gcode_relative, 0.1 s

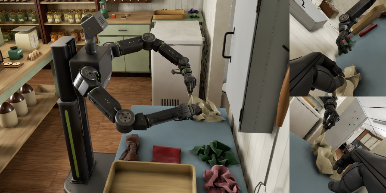R 642 -112 829, 21 37 -91, 42 80 43, 25, tips 12 21 105, 20 58 106, 5 58 105, -8 34 55, -18 33 50. L 617 104 871, 14 -35 -93, -32 87 -37, 0, tips 13 -36 103, 19 -45 105, 5 -45 104, -9 -36 47, -18 -35 42. Base. Camera 561 -1469 1675, -13 87 -47, 99 13 -3

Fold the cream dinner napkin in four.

T1 G91 G1 X-5.6 Y-2.1 Z1.1 A0.0 B0.0 C0.0 S25.5
T2 G91 G1 X-7.7 Y1.4 Z8.3 A-1.0 B-0.3 C0.2 S0.0
